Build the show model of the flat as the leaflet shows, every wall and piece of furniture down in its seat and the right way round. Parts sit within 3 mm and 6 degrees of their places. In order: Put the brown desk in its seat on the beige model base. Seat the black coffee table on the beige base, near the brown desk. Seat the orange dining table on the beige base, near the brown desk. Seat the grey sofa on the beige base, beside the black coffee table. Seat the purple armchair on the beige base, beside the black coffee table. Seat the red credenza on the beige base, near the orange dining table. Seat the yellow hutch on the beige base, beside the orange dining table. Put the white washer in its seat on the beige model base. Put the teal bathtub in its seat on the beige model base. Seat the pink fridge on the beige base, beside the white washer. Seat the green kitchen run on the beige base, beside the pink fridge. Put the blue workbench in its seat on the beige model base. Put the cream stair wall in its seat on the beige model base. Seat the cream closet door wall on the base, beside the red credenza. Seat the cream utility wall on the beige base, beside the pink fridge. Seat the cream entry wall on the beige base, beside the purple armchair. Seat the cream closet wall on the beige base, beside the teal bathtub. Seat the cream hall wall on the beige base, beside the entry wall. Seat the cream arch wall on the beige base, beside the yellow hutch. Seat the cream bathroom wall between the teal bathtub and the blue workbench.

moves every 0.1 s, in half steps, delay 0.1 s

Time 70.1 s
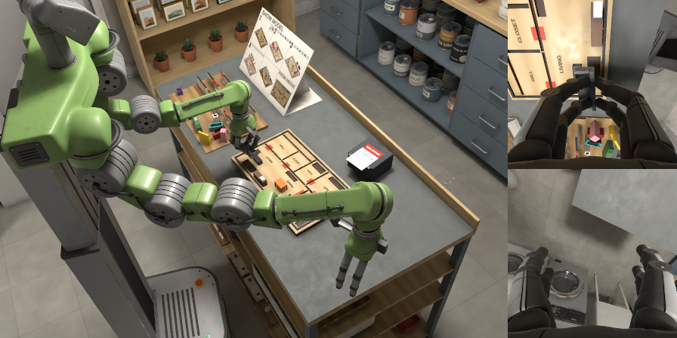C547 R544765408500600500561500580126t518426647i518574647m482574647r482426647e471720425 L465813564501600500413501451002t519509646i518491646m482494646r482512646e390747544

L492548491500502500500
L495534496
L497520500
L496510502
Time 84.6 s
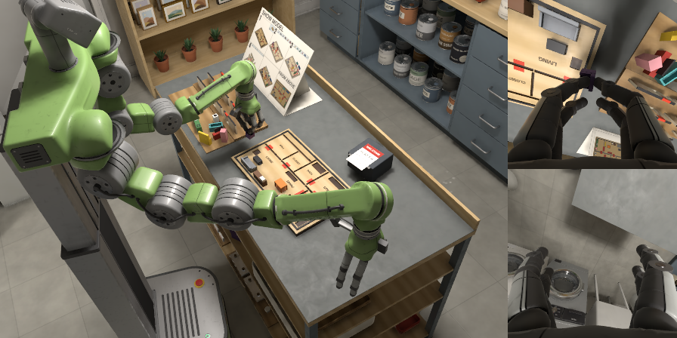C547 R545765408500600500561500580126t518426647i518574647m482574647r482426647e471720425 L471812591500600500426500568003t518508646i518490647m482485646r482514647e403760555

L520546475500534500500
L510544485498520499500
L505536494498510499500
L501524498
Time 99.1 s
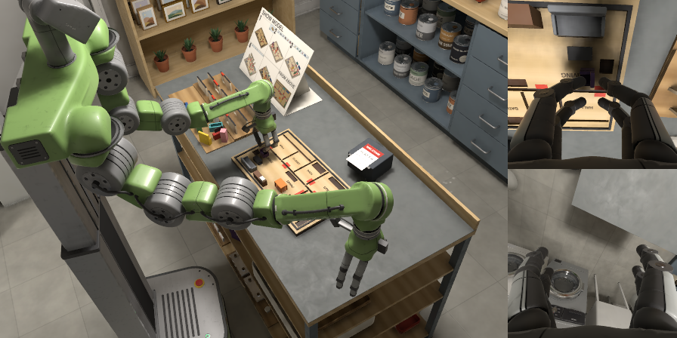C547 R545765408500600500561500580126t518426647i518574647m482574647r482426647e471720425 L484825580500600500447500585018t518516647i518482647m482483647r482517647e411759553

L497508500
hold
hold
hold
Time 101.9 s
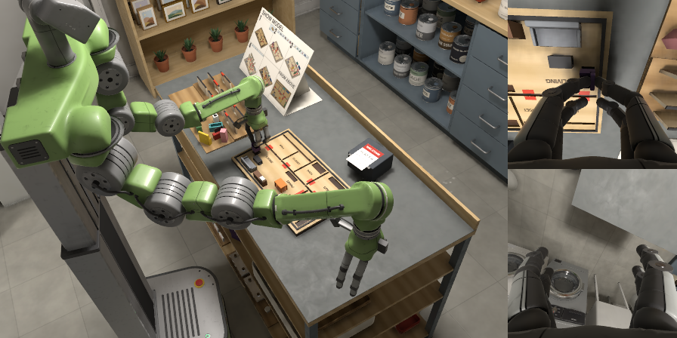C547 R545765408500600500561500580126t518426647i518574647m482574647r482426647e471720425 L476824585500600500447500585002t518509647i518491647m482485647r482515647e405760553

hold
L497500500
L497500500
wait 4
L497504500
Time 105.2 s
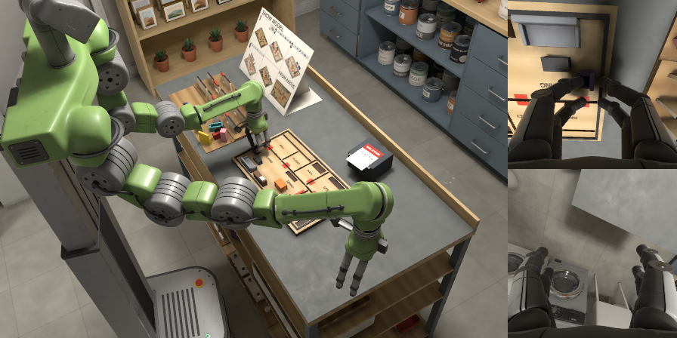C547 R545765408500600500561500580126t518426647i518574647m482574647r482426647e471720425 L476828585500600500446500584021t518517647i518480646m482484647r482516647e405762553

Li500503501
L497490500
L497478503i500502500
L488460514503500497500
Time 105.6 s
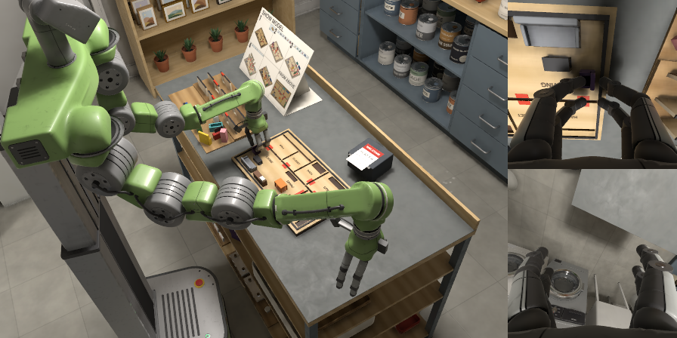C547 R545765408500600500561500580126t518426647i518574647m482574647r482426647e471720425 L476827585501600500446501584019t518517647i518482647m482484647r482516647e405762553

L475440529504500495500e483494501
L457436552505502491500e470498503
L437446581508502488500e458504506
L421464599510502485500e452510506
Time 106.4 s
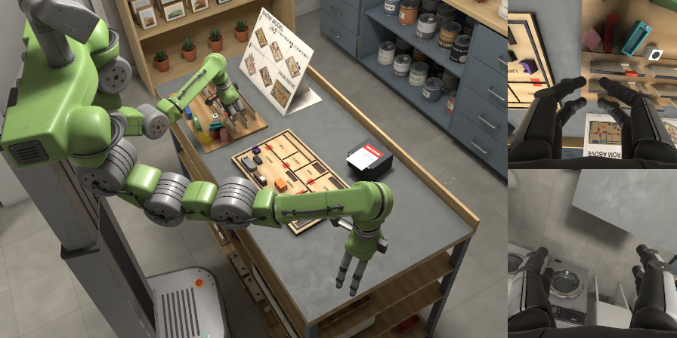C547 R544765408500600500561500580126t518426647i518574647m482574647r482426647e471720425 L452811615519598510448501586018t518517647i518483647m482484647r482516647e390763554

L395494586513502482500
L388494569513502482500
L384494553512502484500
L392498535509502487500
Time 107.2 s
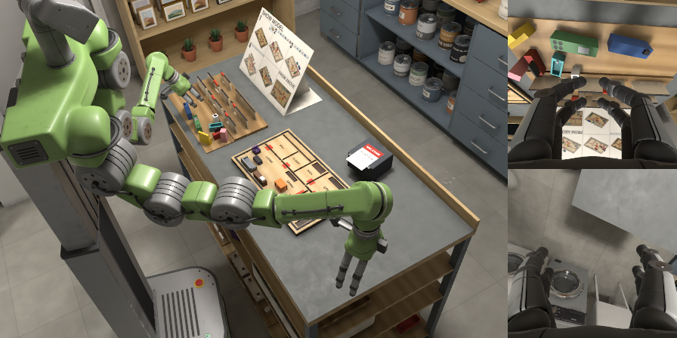C547 R544765408500600500561500580126t518426647i518574647m482574647r482426647e471720425 L412810637540589522451500587018t518517647i518483647m482484647r482516647e377768549

L485512502
hold
L497502500
hold
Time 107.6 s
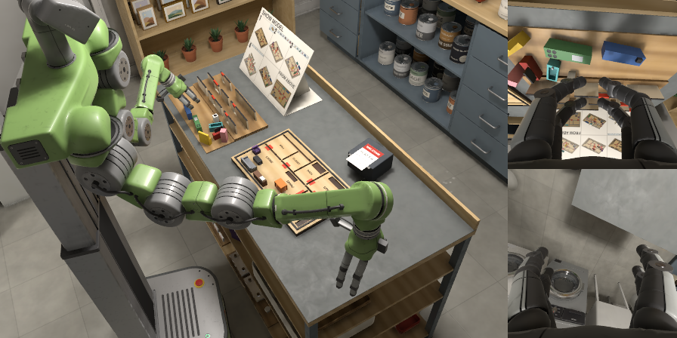C547 R544765408500600500560500580126t518426647i518574647m482574647r482426647e471720425 L409812638541588523451500587018t518517647i518483647m482484647r482516647e376769548

hold
B502497500
B508487500
B517474500
B524462500
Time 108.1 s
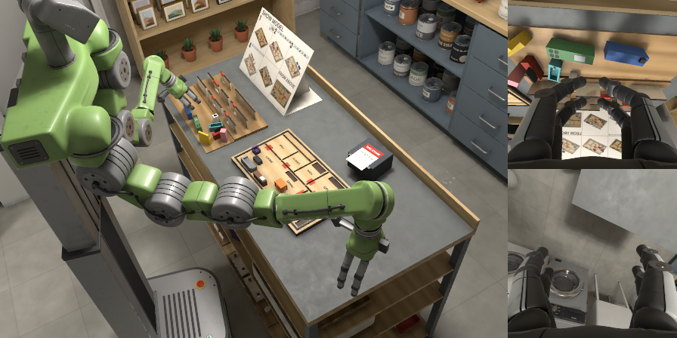C547 R546764407501600500560500580126t518426647i518574647m482574647r482426647e473720424 L411812636541588522451501587018t518517647i518483647m482484647r482516647e378769546

B529455500
B531452500
B529454500
B524461500
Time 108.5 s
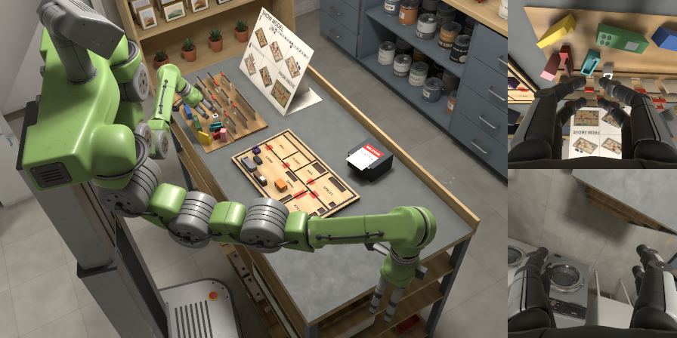C547 R564766388500600501561500580126t518426647i518574647m482574647r482426647e488719409 L429811618540589523451500587018t518517647i518483647m482484647r482516647e393769531

B517474500
B509487500
hold
hold
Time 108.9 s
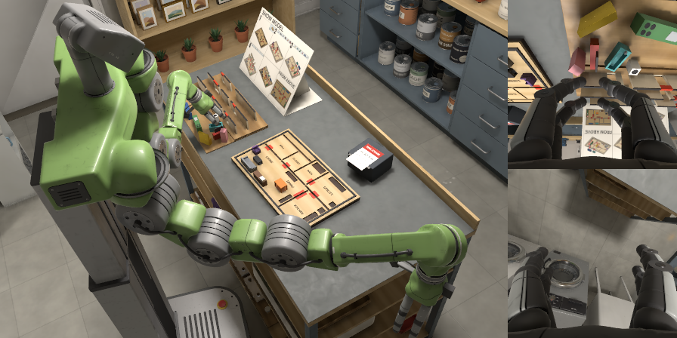C547 R573766380500600501561500580126t518426647i518574647m482574647r482426647e498720399 L437811610540588523451500587018t518517647i518483647m482484647r482516647e404769521

hold
hold
hold
hold
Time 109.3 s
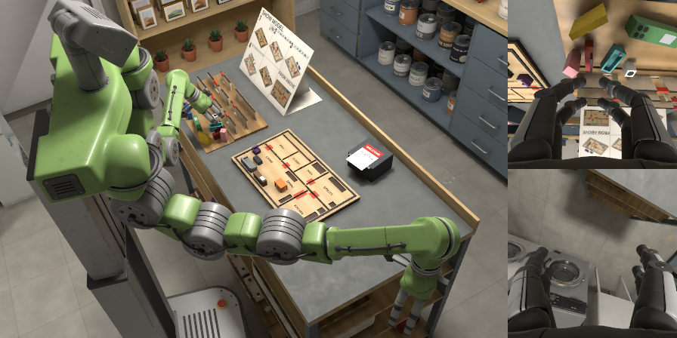C547 R571765382500600500560500580126t518426647i518574647m482574647r482426647e498720399 L436812612541588523451500587018t518517647i518483647m482484647r482516647e403769521

hold
hold
hold
hold
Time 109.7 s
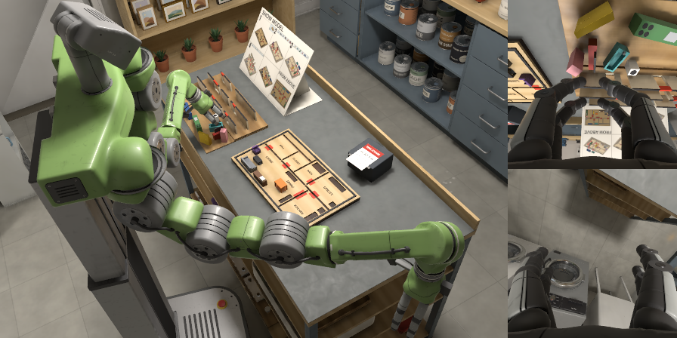C547 R572765381500600500560500580126t518426647i518574647m482574647r482426647e498720398 L437812611541588523451500587018t518517647i518483647m482484647r482516647e403769521

L497502500496500505500t500496500i500504500m500504500r500496500
L498506499494500510500t500493498i500509497m500509497r500491497
L498510499491500519500t500497500i500502500m500502500r500498500
L497512500487500523500t500495498i500506498m500507498r500493498
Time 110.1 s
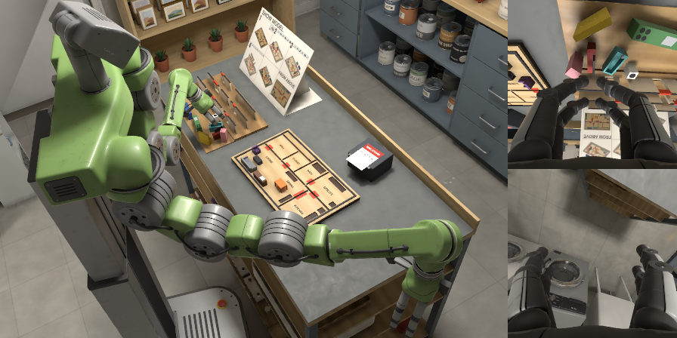C547 R572765381500600500560500580126t518426647i518574647m482574647r482426647e498720399 L436813611536591520451500587008t518512646i518489645m482489645r482511645e404768523

L496512502487500521500t500501500i500498501m500498501r500502501
L496510502491500516500t500502501r500502501
L496510499494500510500
L496512499498500506500i500499501
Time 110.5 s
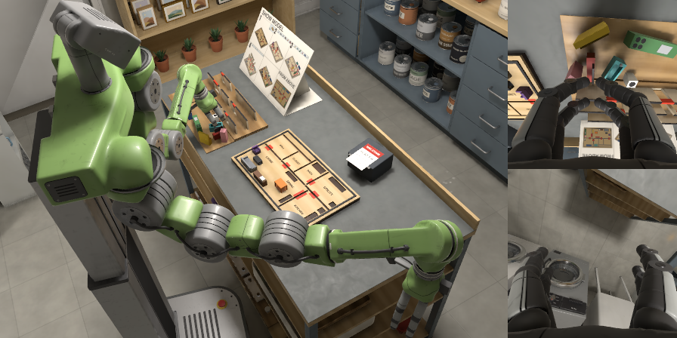C547 R572765381500600500560500580126t518426647i518574647m482574647r482426647e498720399 L436816611523597513451500587009t518512646i518488646m482488646r482512646e405767528

L497510500
hold
L500500500500500500500
hold
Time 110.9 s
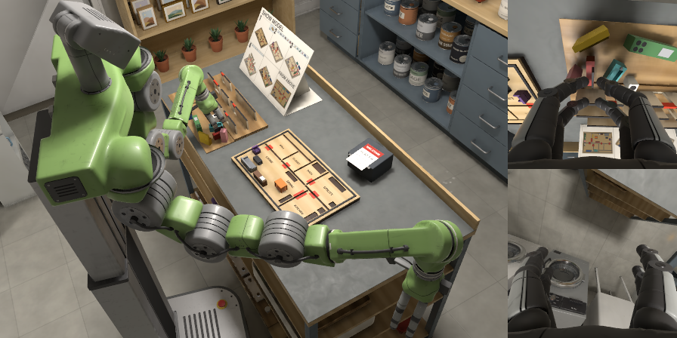C547 R572765381500600500560500580126t518426647i518574647m482574647r482426647e498720399 L435817611521597512451500587010t518513647i518487647m482488646r482512646e406767529

L497500500
hold
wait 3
L499510502t500501499i500499500m500498500r500502500
L502520504
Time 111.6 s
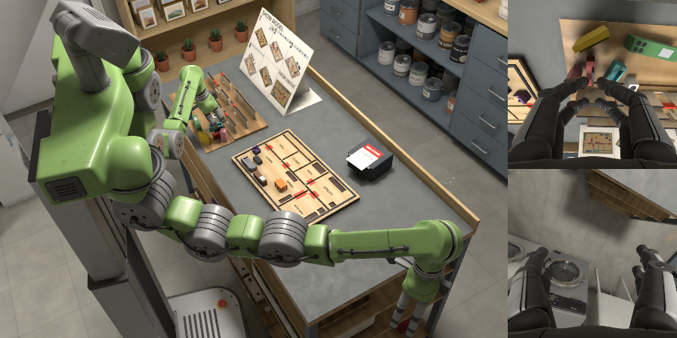C547 R572765381500600500560500580126t518426647i518574647m482574647r482426647e498720399 L435817611521597512451500587010t518513647i518487647m482488646r482512646e406767529

L502528504t500501500
L502530504
L502522504
L502512501
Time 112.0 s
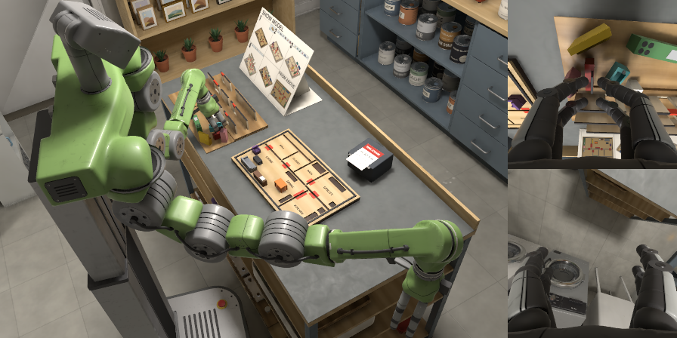C547 R572765381500600500560500580126t518426647i518574647m482574647r482426647e498720399 L436823612521597512451500587012t518514647i518486647m482486646r482514646e406768529

hold
L498502499
hold
hold
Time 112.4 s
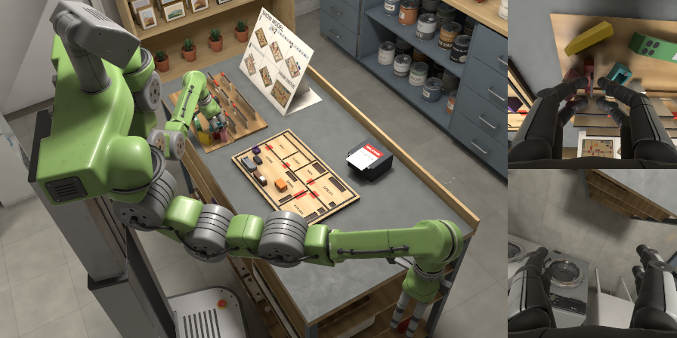C547 R572765381500600500560500580126t518426647i518574647m482574647r482426647e498720399 L436825612521597512451500587012t518514647i518486647m482486646r482514646e406769529

Lt500492499i500508499m500501500r500499500
hold
Li500506499
Lt500496499i500504498
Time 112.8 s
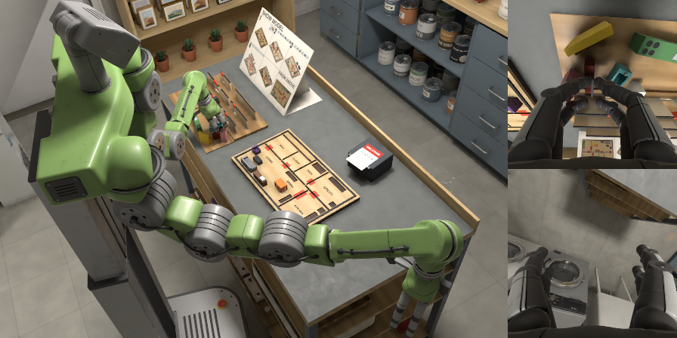C547 R572765381500600500560500580126t518426647i518574647m482574647r482426647e498720399 L436825612521597512451500587002t518509646i518491647m482486646r482514646e406769529

Lt500495498i500506497
Lt500493498i500509496
Lt500492497i500511495
Lt500491497i500512495
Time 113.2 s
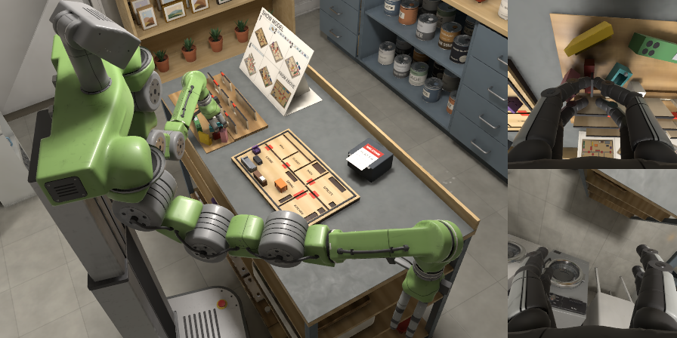C547 R572765381500600500560500580126t518426647i518574647m482574647r482426647e498720399 L436825612521597512451500587000t518507646i518491646m482487646r482513646e406769529

Lt500491496
hold
hold
L497486500
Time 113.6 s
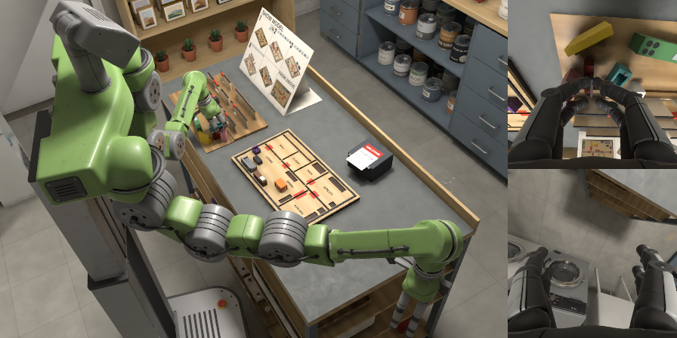C547 R572765381500600500560500580126t518426647i518574647m482574647r482426647e498720399 L436825612521597512451500587000t518506646i518491646m482487646r482513646e406769529

L497470500
L498446499
L501430498
L512428492500508500500
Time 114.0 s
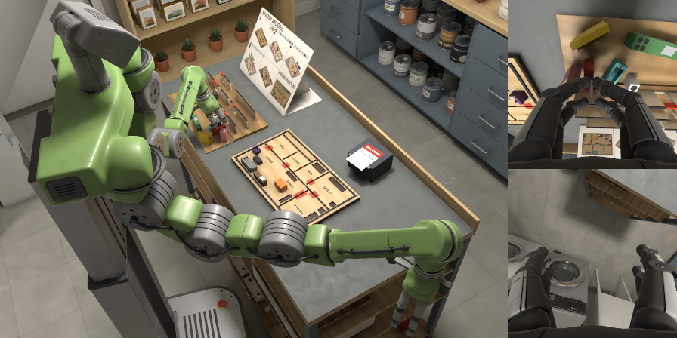C547 R572765381500600500560500580126t518426647i518574647m482574647r482426647e498720399 L436817612521597512451500587000t518506646i518491646m482487646r482513646e406767530

L529440483500516500500
L556456467498530499500
L582472449498544499500
L597484436500554500500
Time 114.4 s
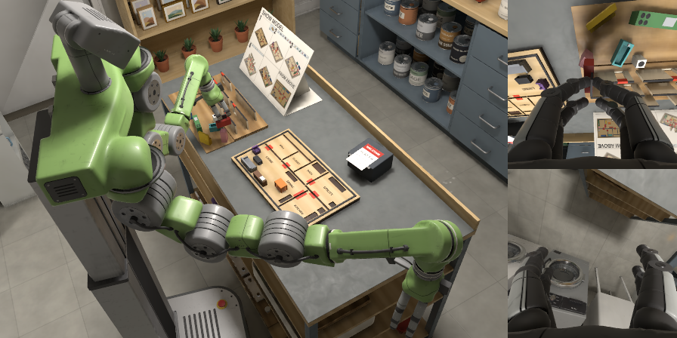C547 R571765381500600500560500580126t518426647i518574647m482574647r482426647e498720399 L445805606523597509466500594000t518506646i518491646m482487646r482513646e408763530

L600492426500560500500
L598496419498560499500
L595496413498560499500
L591496409498560499500
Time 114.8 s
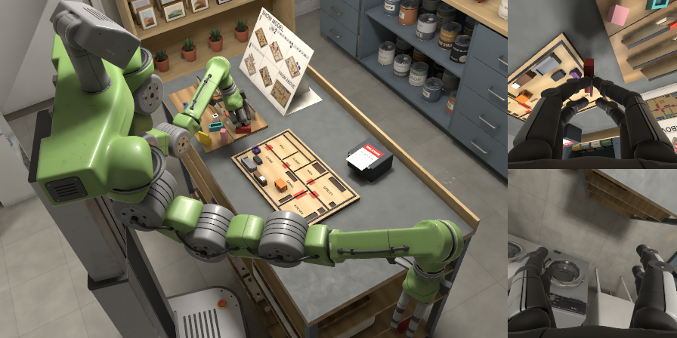C547 R572765381500600500560500580126t518426647i518574647m482574647r482426647e498720399 L467804590524597499507499600000t518506646i518491646m482487646r482513646e411762528

L588496407498560499500
L586496405497560497500
L586498405497560497500
L585504407498558499500
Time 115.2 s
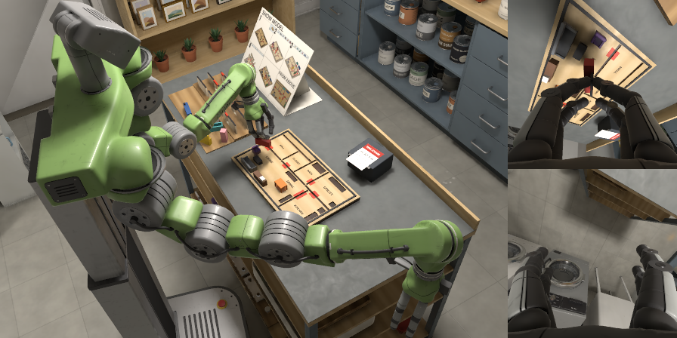C547 R572765381500600500560500580126t518426647i518574647m482574647r482426647e498720399 L486803570521597489549499587000t518506646i518491646m482487646r482513646e416761526

L581514411498554499500
L569526425498546499500
L556538437498538499500
L540548455498528499500
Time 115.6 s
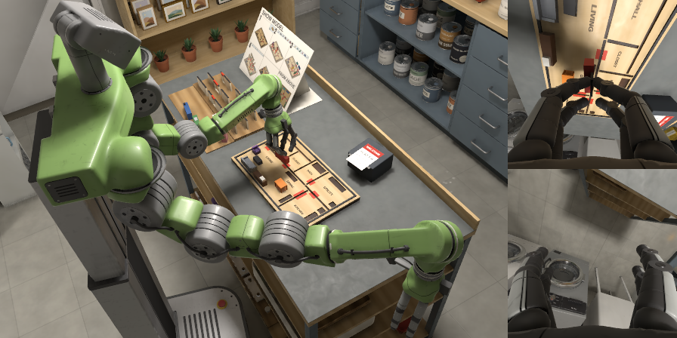C547 R572765381500600500560500580126t518426647i518574647m482574647r482426647e498720399 L502807552515597481578500563000t518506646i518491646m482487646r482513646e425761526

L526552470498520499500
L513548485500510497500
L504536495500504497500
L498522499
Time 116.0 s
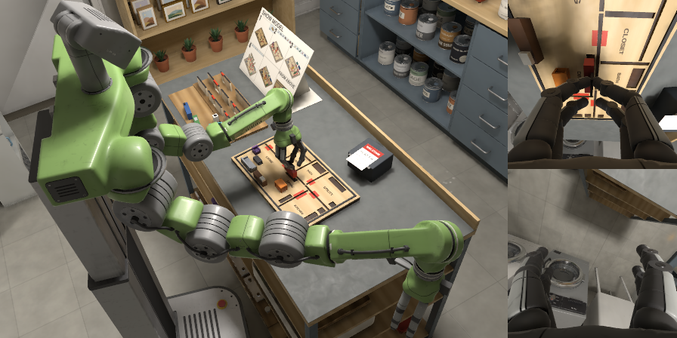C547 R572765381500600500560500580126t518426647i518574647m482574647r482426647e498720398 L507817546513597479585500552000t518506646i518491646m482487646r482513646e430764526

L497510500
L497504500
hold
hold
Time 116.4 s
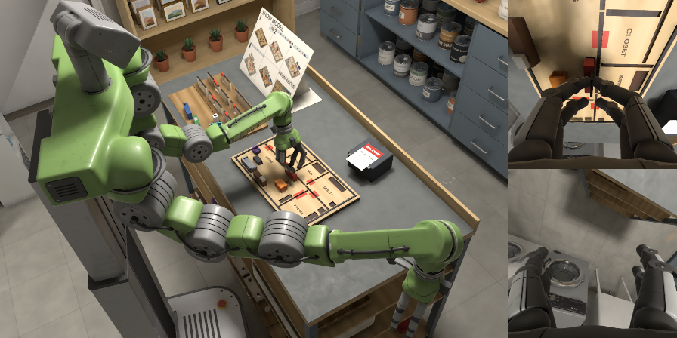C547 R572765381500600500560500580126t518426647i518574647m482574647r482426647e498720398 L507820546513597479585500552000t518506646i518491646m482487646r482513646e429765526

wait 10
L499502502498500499500
L500506503
L499508504498500499500
L497508503
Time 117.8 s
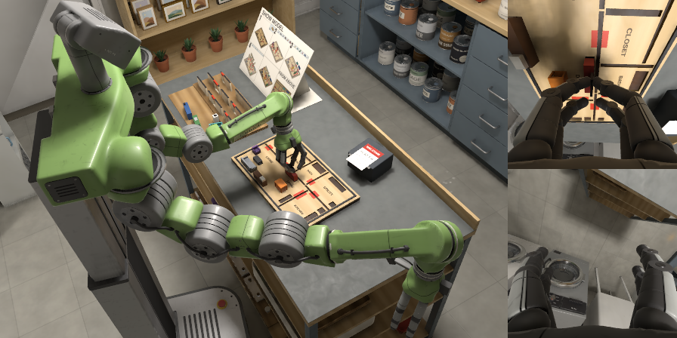C547 R572765381500600500560500580126t518426647i518574647m482574647r482426647e498720398 L507820546514597478585500552000t518506646i518491646m482487646r482513646e429765526

L497510500
L497508500
L497506500
L497504500
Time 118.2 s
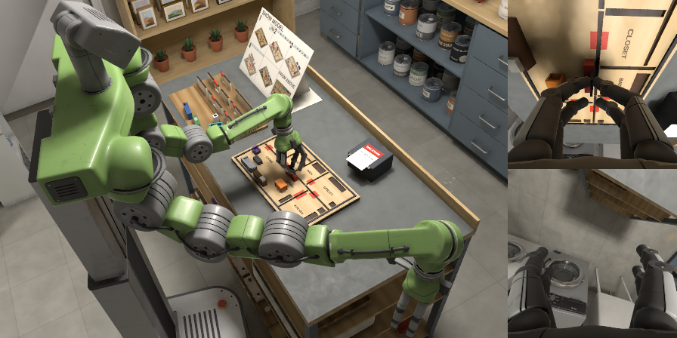C547 R572765381500600500560500580126t518426647i518574647m482574647r482426647e498720398 L507822546514597478585500552000t518506646i518491646m482487646r482513646e429766526

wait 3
Lt500500499i500502500
Lt500501500i500501500
Li500499500m500499500r500501500
Lt500501500i500499499m500498500r500502500
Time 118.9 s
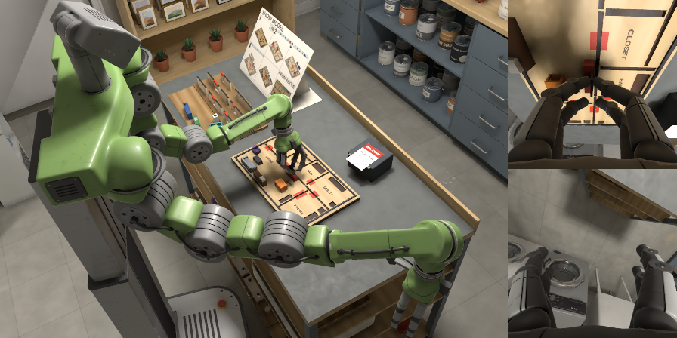C547 R572765381500600500560500580126t518426647i518574647m482574647r482426647e498720398 L507823546514597478585500552001t518508646i518490647m482487646r482513646e429766526

Lt500502500i500498500m500497500r500503500
Lt500502500i500497500m500496500r500504500
Lt500508500i500494500m500494500r500505500
Lm500497500r500503500
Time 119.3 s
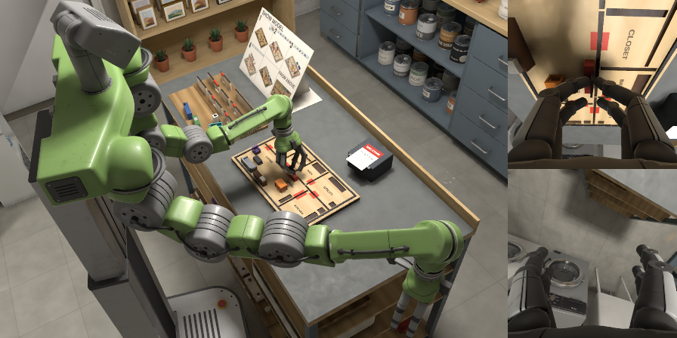C547 R572765381500600500560500580126t518426647i518574647m482574647r482426647e498720398 L507823546514597478585500552006t518510646i518488647m482484646r482516646e429766526

Lt500506500i500496500m500499500r500501500
Lm500502500r500499500
L499500502
hold
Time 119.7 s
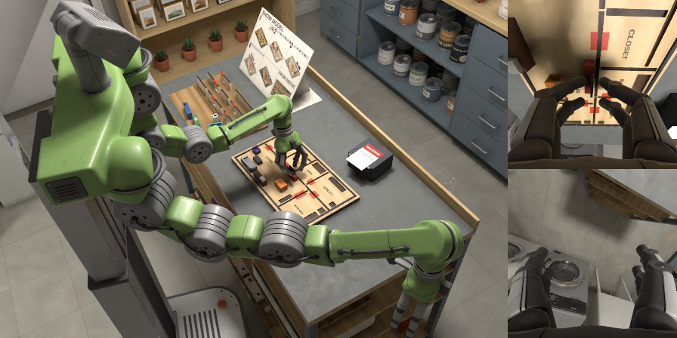C547 R572765381500600500560500580126t518426647i518574647m482574647r482426647e498720398 L507823546514597478585500552018t518517646i518483647m482481646r482519646e429766526

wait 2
L497498500
hold
L497490500
L497478500
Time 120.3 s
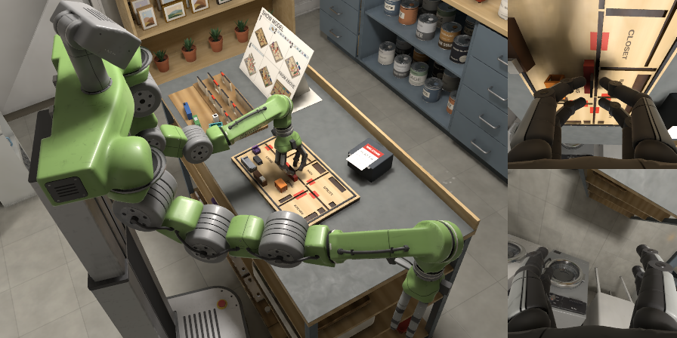C547 R572765381500600500560500580126t518426647i518574647m482574647r482426647e498720398 L507823546514597478585500552019t518518646i518483647m482483646r482518646e429766526

L489462506500498500500
L473452516502496501500
L447454533503492503500
L417466552505488504500
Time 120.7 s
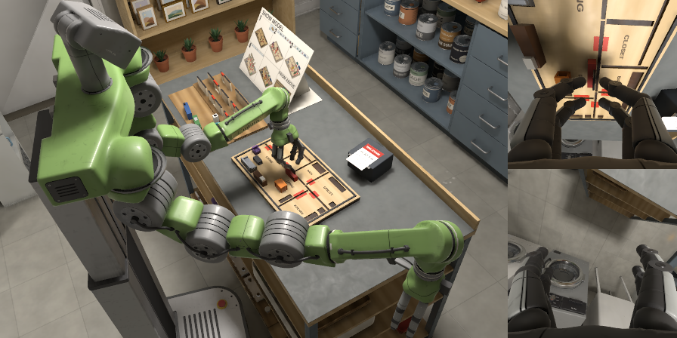C547 R572765381500600500560500580126t518426647i518574647m482574647r482426647e498720398 L504815549514597479584499554019t518518646i518483647m482483646r482518646e428765526

L398480565506486505500
L387492571508484507500
L383502573508484509500e455510490
L383506573508484509500e463510491
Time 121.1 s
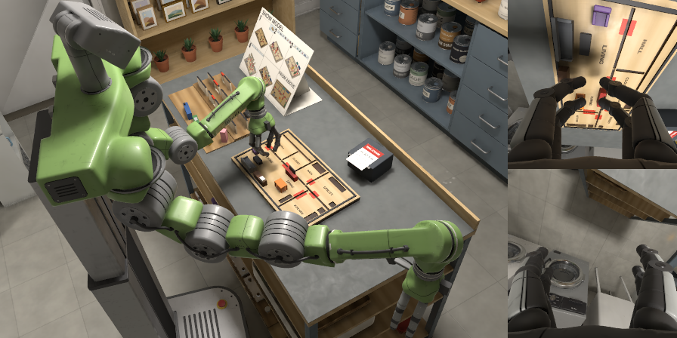C547 R571765381500600501560500580126t518426647i518574647m482574647r482426647e498720398 L482811562513598486577499563019t518518646i518483647m482483646r482518646e417764524

L384504574508484509500e470508492
L384504574508484509500
L383504573508484509500
L381506574508484509500
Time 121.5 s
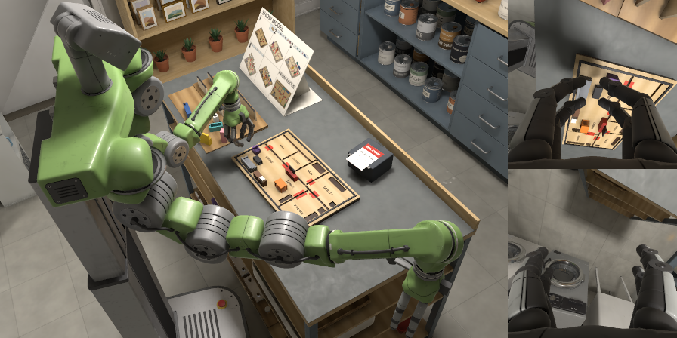C547 R572765381500600500560500580126t518426647i518574647m482574647r482426647e498720398 L458812578509599492570500572019t518518646i518483647m482483646r482518646e409766522

L384506574508484509500
L390508571508484509500
L399510563506486508500
L414512555506488508500
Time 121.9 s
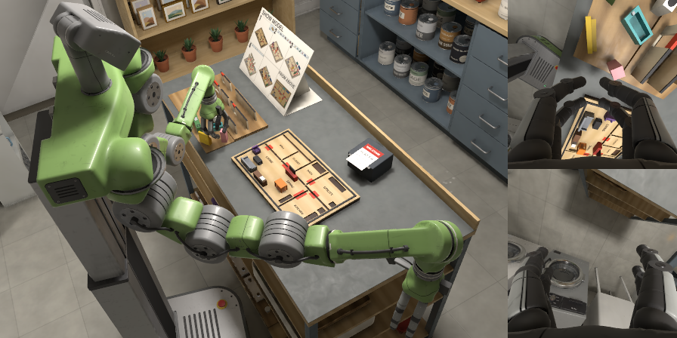C547 R572765381500600500560500580126t518426647i518574647m482574647r482426647e498720398 L435813593504600497561500580019t518518646i518483647m482483646r482518646e407767524

L435516541505492507500
L454520528503494505500
L471518517
L485512508502498501500
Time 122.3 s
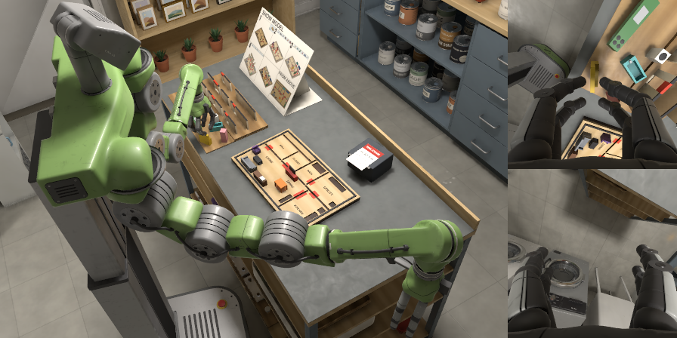C547 R572765381500600500560500580126t518426647i518574647m482574647r482426647e498720398 L422817601501600499556500583019t518518646i518483647m482483646r482518646e406769527

L493508502
hold
hold
hold
hold
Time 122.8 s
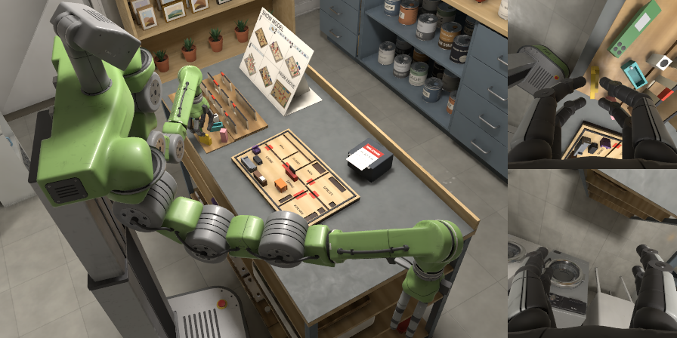C547 R572765381500600500560500580126t518426647i518574647m482574647r482426647e498720398 L421818601500600500555500583019t518518646i518483647m482483646r482518646e405770528

hold
L499508502e501492498
L497518503
L496526502
L496526502502502501500
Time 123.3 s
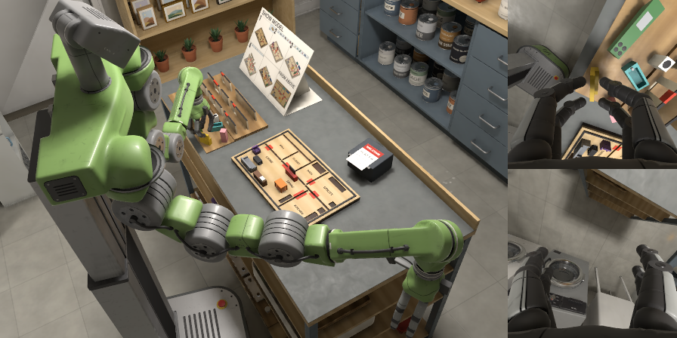C547 R572765381500600500560500580126t518426647i518574647m482574647r482426647e498719399 L421821602500600500556500583019t518518646i518483647m482483646r482518646e405769527

L496518502
L497510500
hold
hold
